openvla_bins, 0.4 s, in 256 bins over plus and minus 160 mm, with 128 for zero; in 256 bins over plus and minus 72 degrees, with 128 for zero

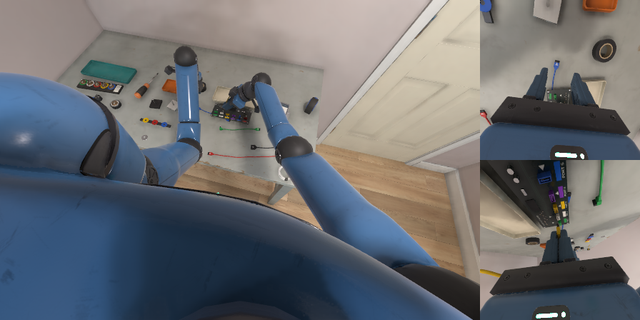R -65 -256 810, -65 13 75, -26 89 -38, 6. L -213 -303 806, -12 20 97, 42 -87 23, 47. Camera 721, 0 -39 -92

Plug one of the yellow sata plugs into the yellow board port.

128 128 128 128 128 128 0 117 126 145 118 125 134 128
